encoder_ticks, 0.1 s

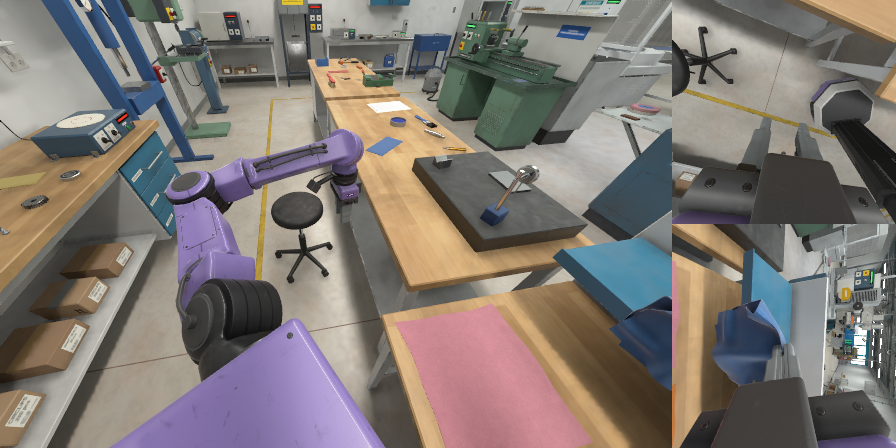R joints 107 58 99 130 -96 -100 14, 533 -169 374, 88 0 -47, 47 0 88, 2. L joints 131 89 58 110 -45 -121 44, 423 442 184, 0 0 -100, -34 -94 0, 34. Torso joints 760. Base. Head 52 45. Camera 101 64 639, 44 56 -71, 79 -62 0
3265,2706,3178,3527,954,910,2203,2,3540,3060,2706,3305,1539,668,2543,34,760,0,0,2048,2639,2561

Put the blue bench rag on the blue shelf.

3265,2706,3178,3528,955,908,2204,1,3540,3062,2706,3307,1538,668,2544,34,760,0,0,1972,2638,2561
